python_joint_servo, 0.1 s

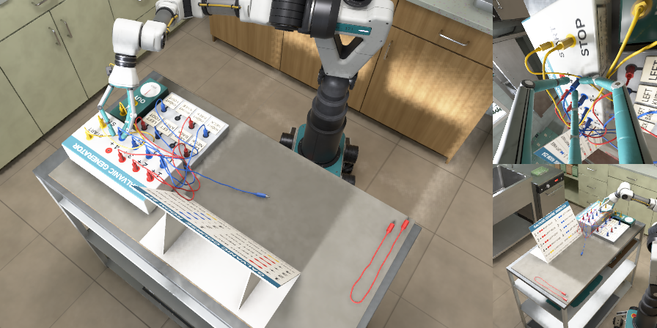R joints 138 110 -113 118 77 -74 -107, 503 -624 123, 61 -3 -79, -35 89 -30, 23, tips 0 -18 199, 15 9 199, -16 9 199. Torso joints 274. Base. Camera 1186 -84 1157, -54 -12 -84, -23 97 1
arm.servo_j([2.401, 1.914, -1.975, 2.065, 1.350, -1.290, -1.866])
arm.gripper.move(0.023)
arm.move_thumb(0.000, -0.018, 0.199)
arm.move_index(0.015, 0.009, 0.199)
arm.move_middle(-0.016, 0.009, 0.199)
torso.move(0.274)
base.move(0.000, 0.000, 0.000)

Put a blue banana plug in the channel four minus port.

arm.servo_j([2.378, 1.745, -1.941, 1.942, 1.457, -1.473, -1.842])
arm.gripper.move(0.025)
arm.move_thumb(0.000, -0.019, 0.199)
arm.move_index(0.017, 0.010, 0.200)
arm.move_middle(-0.016, 0.010, 0.200)
